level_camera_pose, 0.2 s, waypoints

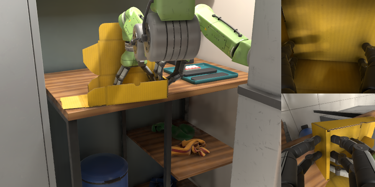R 76 316 1128, -54 83 -14, -78 -55 -29, 17, tips 19 -21 147, 18 12 147, -18 11 147, -18 -21 147. L -25 362 1162, 3 100 8, -95 5 -31, 126, tips 19 74 147, 18 -74 147, -18 -75 146, -18 74 147. Base. Camera 1183, 0 32 95, 100 1 0
R519579532446583486422445471017t500500500i500500500m500500500r500500500 L494591541503600508405505469126t500500500i500500500m500500500r500500500 B500500500

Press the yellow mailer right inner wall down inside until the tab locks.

R520577532436575482429434474011i500494500m500494500r500501500 L494592541504599509405507469126t498499500i500493496r500500501
